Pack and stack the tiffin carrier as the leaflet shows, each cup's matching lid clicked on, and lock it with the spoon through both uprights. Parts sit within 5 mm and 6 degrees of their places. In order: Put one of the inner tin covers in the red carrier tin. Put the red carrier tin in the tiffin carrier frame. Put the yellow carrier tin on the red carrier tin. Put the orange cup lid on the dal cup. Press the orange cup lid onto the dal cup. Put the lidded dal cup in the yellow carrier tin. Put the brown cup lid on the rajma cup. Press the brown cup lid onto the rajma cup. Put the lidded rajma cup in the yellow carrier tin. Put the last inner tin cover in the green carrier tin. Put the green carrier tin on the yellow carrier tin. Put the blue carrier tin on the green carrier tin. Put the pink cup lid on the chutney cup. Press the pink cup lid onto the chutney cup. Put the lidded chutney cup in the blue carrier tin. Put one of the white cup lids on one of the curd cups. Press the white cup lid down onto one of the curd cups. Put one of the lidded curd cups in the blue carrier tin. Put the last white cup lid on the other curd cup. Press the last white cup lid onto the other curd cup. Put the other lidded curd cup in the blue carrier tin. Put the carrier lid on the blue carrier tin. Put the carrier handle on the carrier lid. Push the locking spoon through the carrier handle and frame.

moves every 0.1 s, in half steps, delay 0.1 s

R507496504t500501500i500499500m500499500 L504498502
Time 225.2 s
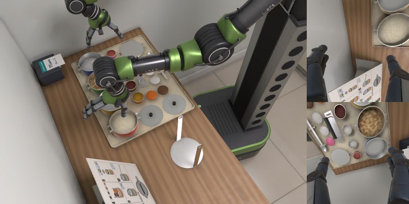C557 R437724479500600500403500474126t500425646i512574647m488574647e496638503 L447724384454588487585548523126t500575645i512426647m488426647e542663410

R505496503499496502500t500509500i500491500m500491500 L504498500500502500500
R504494502499488502500t500512500i500488500m500488500 L507496499498506499500
R503494499496476503500t500511500i500489500m500489500 L513494497497512496500
R501494498495466504500t500510499i500490499m500490499 L518494496497518496500
R498494499495460504500t500511500i500489500m500489500 L522494493497522496500
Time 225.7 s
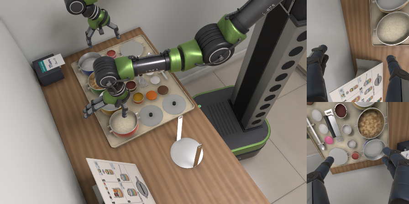C557 R436724478499600499406499465107t500437646i512561647m488561647e496636503 L448723384454588489586547519126t500575645i512426647m488426647e542663410

R498496499497458505500t500511500i500489500m500489500 L522494493496522495500
R498494499497456505500t500512500i500488500m500488500 L522492493496524495500
R500496500496456503500t500511500i500489500m500489500 L521492495494524495500
R500496500496456503500t500511500i500489500m500489500 L522492493494524495500
R500496500499456502500t500511500i500488500m500488500 L521494495495524493500
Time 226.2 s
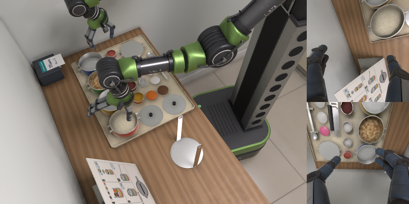C557 R434724478497600495422495437074t500454646i512545647m488545647e499641502 L452722382456589494590544501126t500575645i512426647m488426647e544665410

R504498502501458503500t500512500i500488500m500488500 L522494493495524493500
R504496502501458503500t500512500i500488500m500488500 L524494492494524495500
R507498504501458503500t500512500i500488500m500488500 L526492493494526495500
R509498505502456501500t500502500i500498500m500498500 L527492491494526495500
R512498506504456502500t500511497i500491498m500491498 L529492492492526494500
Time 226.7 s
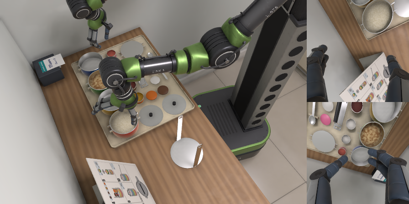C557 R434724477498600494450494414040t500471646i512528647m488528647e504647501 L457721380460591499590539480126t500575645i512426647m488426647e547667410

R516498508506456501500t500505500i500495500m500495500 L530492490492528494500
R522498509506458501500t500510497i500492498m500492498 L533490492491530495500
R526498511508458502500t500519494i500485496m500485496 L537488490491530495500
R534498513508458502500t500505499i500496499m500496499 L544488489489530495500
R543498517510458503500t500495503i500503502m500503502 L548486484488532494500
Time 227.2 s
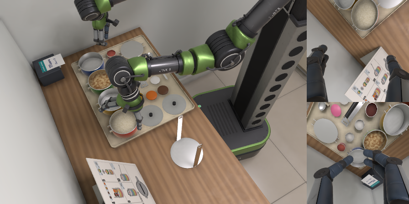C557 R438724479499600498477498403014t500485642i512517644m488517644e511655502 L463719378463593501585535461126t500575645i512426647m488426647e551670410

R553498523510458503500 L558484483488534494500
R565496527512458504500 L566482480487536495500
R576494532512460504500t500497500 L576478479486538497500
R585492535510462503500i500501500m500501500 L584476476486538497500
R594490537509464500500 L594472474486538497500
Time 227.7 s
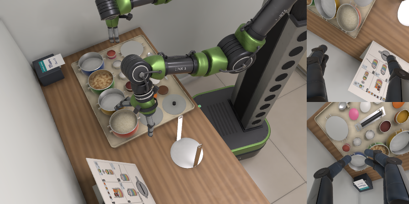C557 R450723484496600505509505401029t500477646i512522647m488522647e527671506 L477716373466594502572527436126t500575645i512426647m488426647e561676412

R600488538507466499500 L601470471485538499500
R604486538505466498500 L606470469487538500500
R608486540502468496500 L611468467486538502500
R610484541501468494500 L613466468486540502500
R610482541501470494500 L616466467486540502500
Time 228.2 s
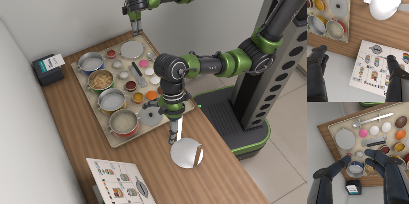C557 R475720492495600507537509407029t500476645i512523647m488523647e554684520 L502709365466594502547519414126t500575645i512426647m488426647e583685416

R608482540501470494500 L616466467487540504500
R609482538499468493500 L617466466487540504500
R608482535497468492500 L616466467487540504500
R606482534496468494500 L616464467487540504500
R604482533496468495500 L614466466487540507500
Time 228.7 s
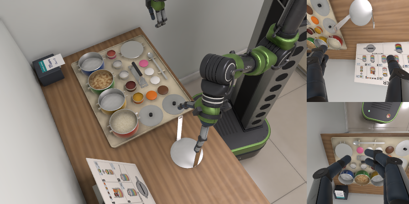C557 R497716499498600506556506417029t500476645i512523647m488523647e571687531 L524702358464593504521512403126t500575645i512426647m488426647e597687422

R604482533496468495500 L613466468487540507500
R602480534496468495500 L611466467487540507500
R598480532494468495500 L609466468488540510500
R586484526495472497500 L595472472489536508500
R568488521495478497500 L574478478492528507500
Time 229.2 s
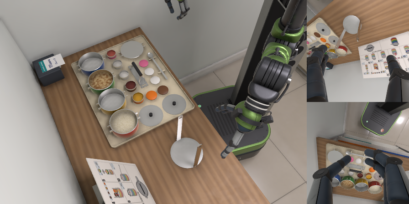C557 R519712506500600502575501433029t500476645i512523647m488523647e589685548 L548695350460591507490504401126t500575645i512426647m488426647e605687430

R543492513496486498500 L548486486494518504500
R521496507
hold
R502500501
hold
